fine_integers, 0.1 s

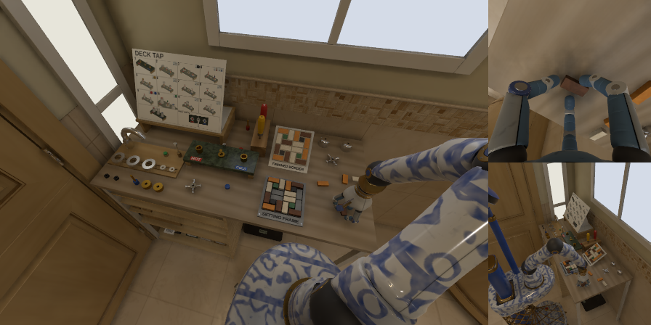R 423 -124 21, -1 0 -100, 97 25 0, 37, tips 0 -26 146, 22 13 146, -23 13 147. Base. Camera 12 170 753, 58 15 -80, 25 -97 0
42273,-12355,2086,-19231,-24762,2,3657,0,-2642,14639,2248,1294,14632,-2297,1321,14673,0,0,0

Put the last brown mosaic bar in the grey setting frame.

42271,-12346,2093,-19238,-24771,7,3224,0,-2342,14639,1948,1094,14632,-1897,1121,14673,-3,2,0
